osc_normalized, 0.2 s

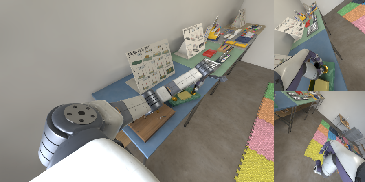R 470 -300 1012, 0 1 -100, 100 1 0, 11, tips 18 28 107, 18 66 108, 6 43 74, -10 40 66, -21 39 59. L 763 242 850, 0 -1 -100, -95 -31 1, 9, tips 17 -36 123, 23 -57 124, 4 -63 125, -10 -43 56, -22 -42 51. Head 51 43. Camera 102 64 1352, 46 56 -69, 78 -63 0

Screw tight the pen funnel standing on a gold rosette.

[0.000, 0.000, 0.000, 0.000, 0.000, 0.000, 0.75, 0.000, 0.000, 0.000, 0.000, 0.000, 0.000, 0.000, 0.000, 0.000, 0.000, 0.000, 0.000, 0.000, 0.000, 0.000, -0.002, 0.002, 0.000, -0.001, -0.008, -0.268, 1.00, 0.000, 0.000, 0.000, 0.000, 0.000, 0.000, 0.000, 0.000, 0.000, 0.000, 0.000, 0.000, 0.000, 0.000, 0.000, 0.000, 0.000]
